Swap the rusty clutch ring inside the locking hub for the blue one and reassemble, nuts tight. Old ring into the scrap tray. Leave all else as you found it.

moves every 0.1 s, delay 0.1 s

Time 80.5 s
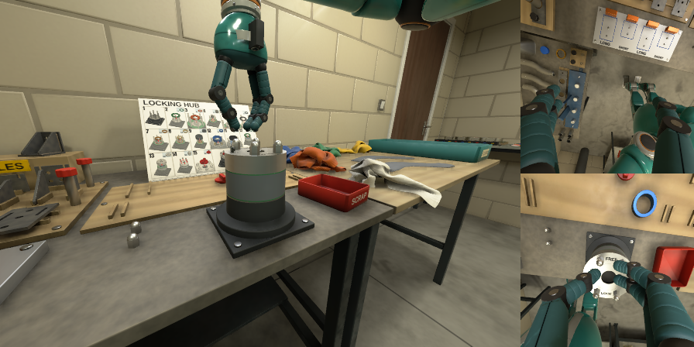C514 R494498332499600500581500559017t500482645i512517646m488516647e566448334 L383439208500600500577500564126t500575645i512426647m488426647e413415148 E460515

R508505507500509499500
hold
R500500500
hold
R500501500
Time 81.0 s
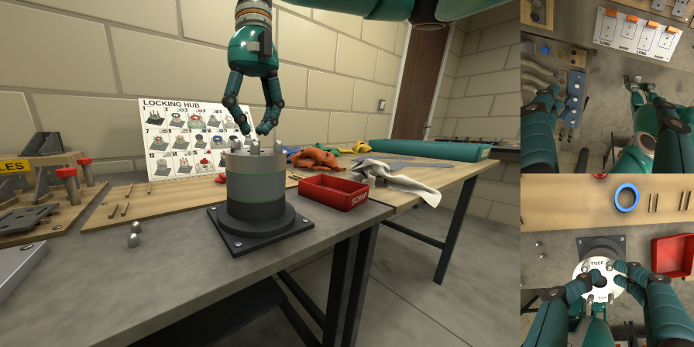C514 R497500334500600500587500549017t500482645i512517646m488516647e571449333 L383439208500600500577500564126t500575645i512426647m488426647e413415148 E460515

R500506500
R500512500
R500513500
R500511500t500504500i500496500m500496500
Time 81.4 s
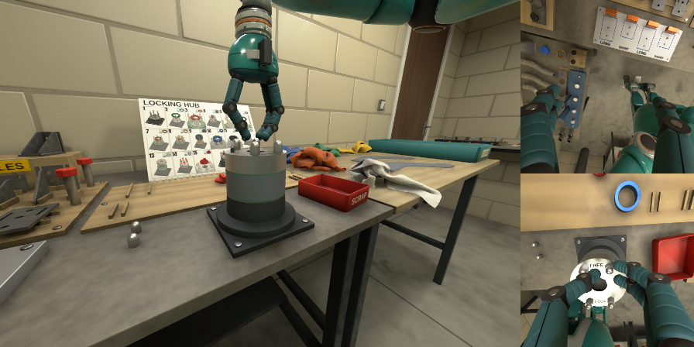C514 R497503334500600500587500549017t500482645i512517646m488516647e571450333 L383439208500600500577500564126t500575645i512426647m488426647e413415148 E460515

R500506500i500495500m500495500
R500502500t500504500m500495500
Rt500504500i500495500m500495500
Rt500504500i500495500m500495500
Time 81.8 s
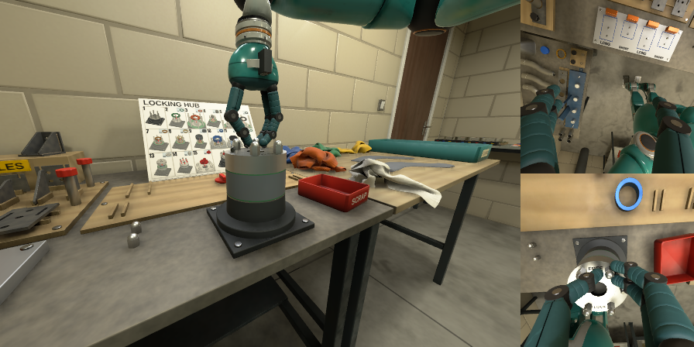C514 R497505334500600500587500549009t500486645i512512647m488512647e571451333 L383439208500600500577500564126t500575645i512426647m488426647e413415148 E460515

Rt500504500i500495500m500494500
Rt500499500i500495500m500500499
Rt500501500i500499500m500498499
Rt500505498i500497498m500495498
Rt500509496i500495497m500492497
R500500500500496500500t500508497m500493498
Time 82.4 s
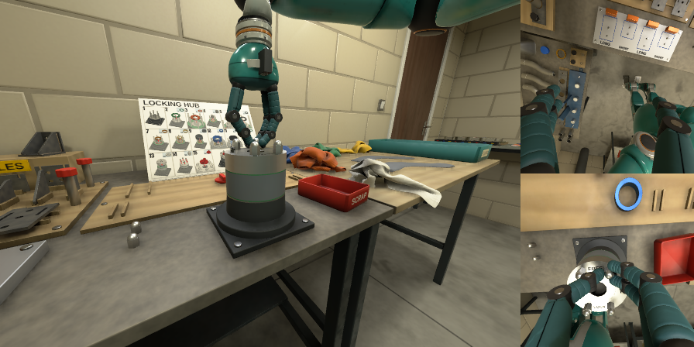C514 R497505334500600500587500549003t500488646i512509647m488509647e571451333 L383439208500600500577500564126t500575645i512426647m488426647e413415148 E460515

R500500499500475500500e501499500
R501499499500453500500
R501499499500444500500i500495498
R501500499500442500500t500507497m500493497
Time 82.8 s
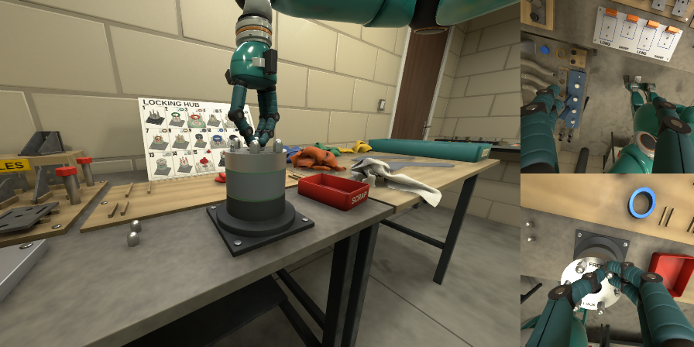C514 R497505334500600500564500577001t500490645i512508646m488508647e571450333 L383439208500600500577500564126t500575645i512426647m488426647e413415148 E460515

R501500500500441500500t500508497i500494498e502501500
R502500500500441500500t500509496i500493497m500492496
R501499500500441500500
R501500501500442500500
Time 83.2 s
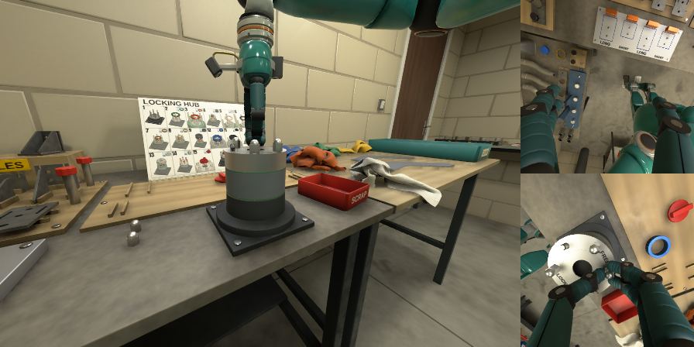C514 R498505334500600500481500598001t500490645i512508646m488508647e572451334 L383439208500600500577500564126t500575645i512426647m488426647e413415149 E460515

R501500501500442500500e500501500
R501499501500441499500
R501499502500441499500
R500500502500441500500
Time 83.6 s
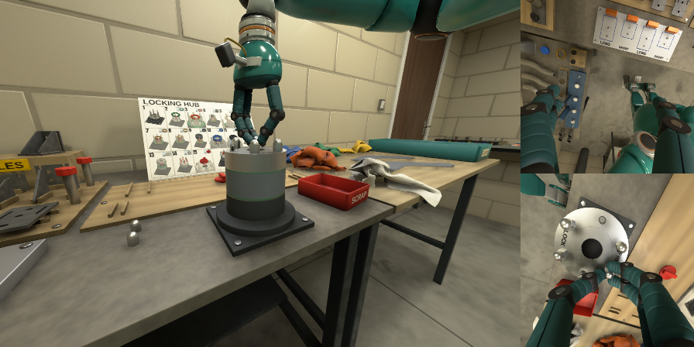C514 R498505334500600500412500547001t500490645i512507646m488508646e572453334 L383439208500600500577500564126t500575645i512426647m488426647e413415148 E460515

R500500502500441500500e500501500
R500499502500441500500
R499499502500442500500
R499500502500442500500
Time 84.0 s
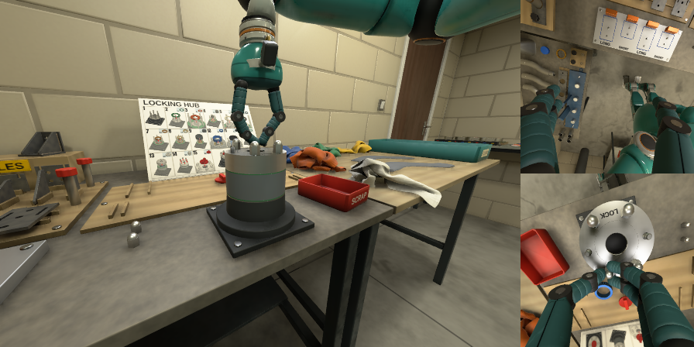C514 R499505335500600500408500461001t500490645i512507646m488508646e572454334 L383439208500600500577500564126t500575645i512426647m488426647e413415148 E460515

R498499501500441500500e498502501
R498499501500441500500
R498500501500441500500
R498500500500441500500
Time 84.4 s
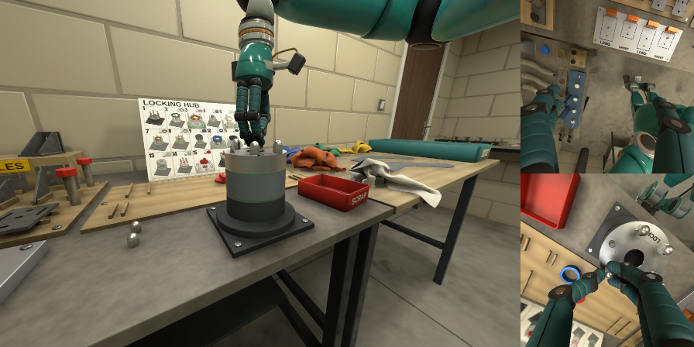C514 R498505335500600500472500404001t500490645i512508646m488508646e572456334 L383439208500600500577500564126t500575645i512426647m488426647e413415148 E460515

R498499500501442500500e498502501
R498499500500442500500
R498499499500441500500
R499500499500445500500e499499500
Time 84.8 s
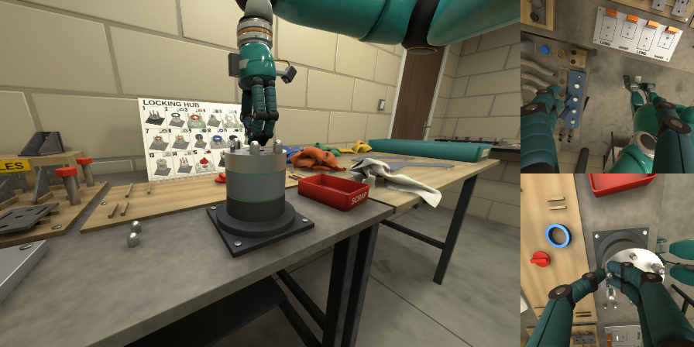C514 R497505335500600500556500417001t500490645i512508646m488508646e571457335 L383439208500600500577500564126t500575645i512426647m488426647e413415148 E460515

R499499499500466500500
R500499500500488500500
R500500500
hold
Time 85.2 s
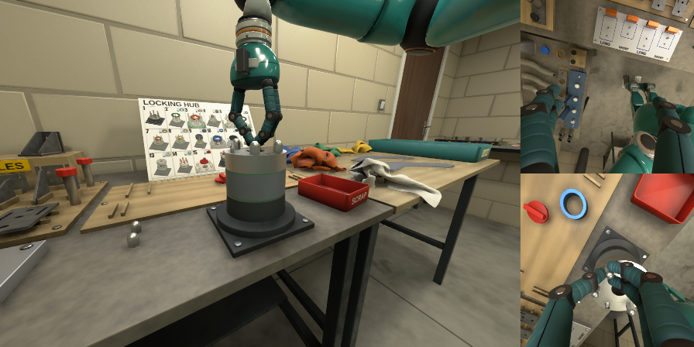C514 R497505335500600500590500457001t500490645i512508646m488508646e570457335 L383439208500600500577500564126t500575645i512426647m488426647e413415148 E460515

Rt500507497i500495498m500495498
R500500500500499500500t500502499i500498499m500498499
Rt500499500i500501500m500501500
Rt500498500i500502500m500502500
R501500500500505500500t500497500i500503500m500503500
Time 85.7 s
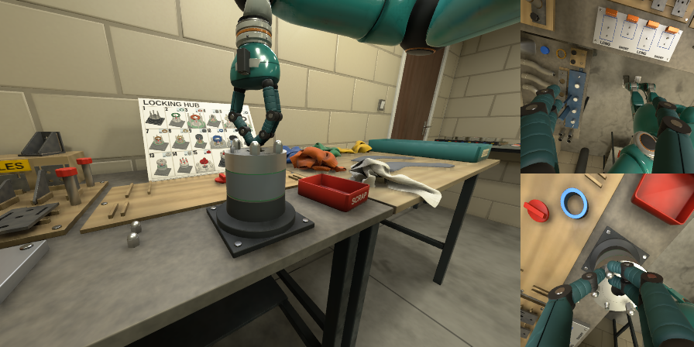C514 R497505335500600500591500458002t500489645i512509646m488509646e571457335 L383439208500600500577500564126t500575645i512426647m488426647e413415148 E460515

R501499500500526500500t500496500i500504500m500504500
R501498501500547500500t500494500i500507500m500508500
R501498501500555500500t500496500
R501499500500557500500m500504500
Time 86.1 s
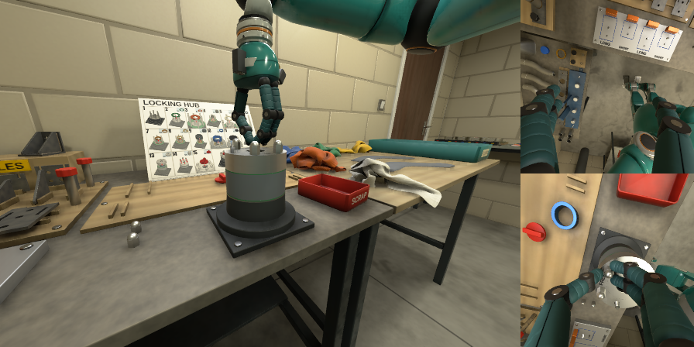C514 R497505335500600500569500428011t500485645i512513646m488513646e571457335 L383439208500600500577500564126t500575645i512426647m488426647e413415148 E460515

R500500500500558500500
R500500500500558500500e501495499
R501500500500557500500
R502500499500557500500
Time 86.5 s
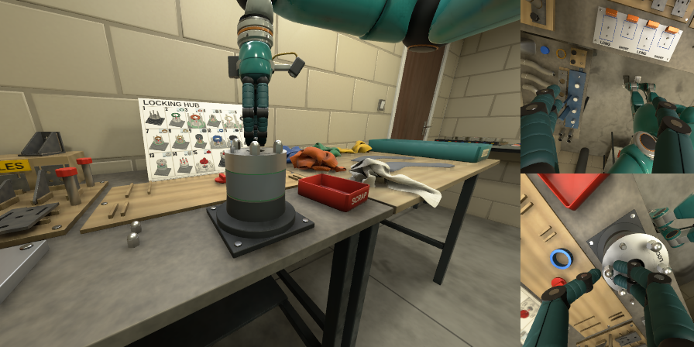C514 R498504335500600500490500401017t500483645i512517646m488517646e571456334 L383439208500600500577500564126t500575645i512426647m488426647e413415148 E460515

R501500499500558500500
R500500499500558500500e501495499
R500500499500557500500
R501499499500557500500
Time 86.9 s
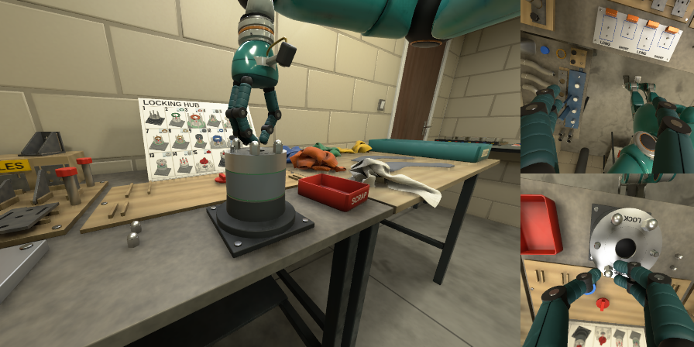C514 R498504335500600500417500444017t500483645i512517646m488517646e572454334 L383439208500600500577500564126t500575645i512426647m488426647e413415148 E460515

R501499499500558500500
R500500499500558501500
R499501499500558501500e500496499
R499500500500557500500
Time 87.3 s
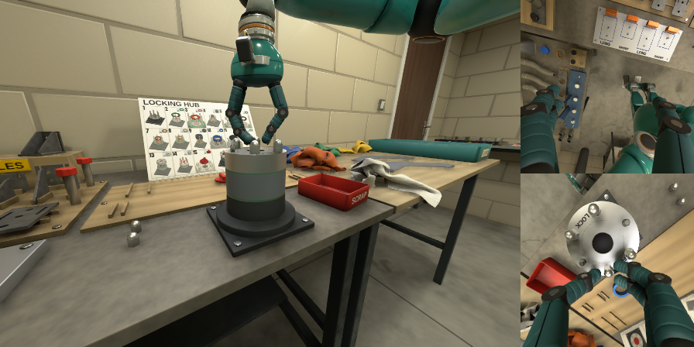C514 R498504334500600500404500527017t500483645i512517646m488517646e572453334 L383439208500600500577500564126t500575645i512426647m488426647e413415148 E460515

R499500499500557500500
R499500499500558500500
R499500500500558500500e500494499
R499500500500557500500
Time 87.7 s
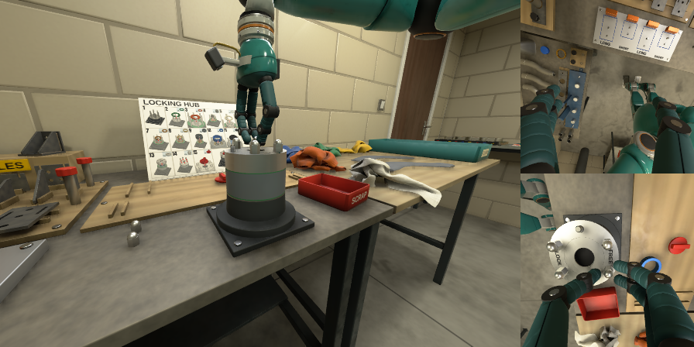C514 R498504334500600500459500591017t500483645i512517646m488517646e572452334 L383439208500600500577500564126t500575645i512426647m488426647e413415148 E460515

R499500500500557500500
R499502499500558500500
R499502500500558501500
R499502500500553501500t500504500i500496500m500496500
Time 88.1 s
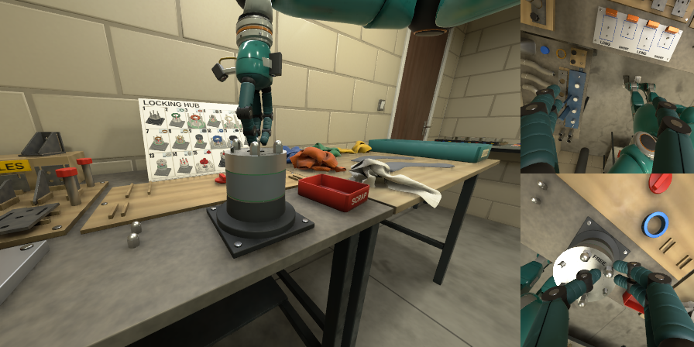C514 R497505334500600500544500590017t500483645i512517646m488517646e571451333 L383439208500600500577500564126t500575645i512426647m488426647e413415148 E460515

R500501500500533500500m500495500
R500500500500512500500t500504500i500496500
Rt500505500i500495500m500495500
Ri500495500m500495500
